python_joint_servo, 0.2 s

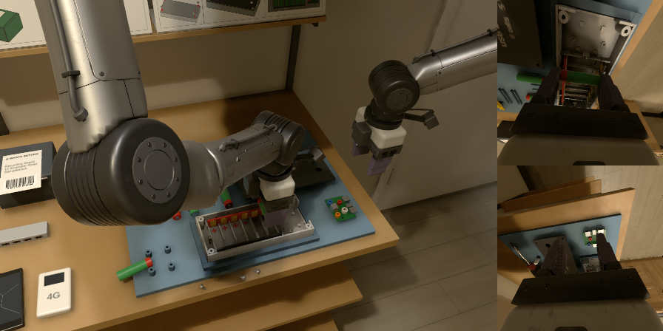R joints -31 51 -59 123 -7 -65 -16, -4 -237 124, 0 0 -100, -100 -1 0, 51. L joints -43 3 -47 99 -31 -68 142, -29 -10 79, 1 0 -100, -100 -1 -1, 64. Torso joints 608. Base. Camera -503 213 688, 67 -25 -69, -31 -95 4
right.servo_j([-0.546, 0.895, -1.033, 2.144, -0.118, -1.143, -0.286])
right.gripper.move(0.051)
left.servo_j([-0.746, 0.046, -0.821, 1.727, -0.541, -1.194, 2.481])
left.gripper.move(0.064)
torso.move(0.608)
base.move(0.000, 0.000, 0.000)

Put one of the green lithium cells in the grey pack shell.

left.servo_j([-0.750, 0.035, -0.826, 1.701, -0.557, -1.177, 2.496])
left.gripper.move(0.054)
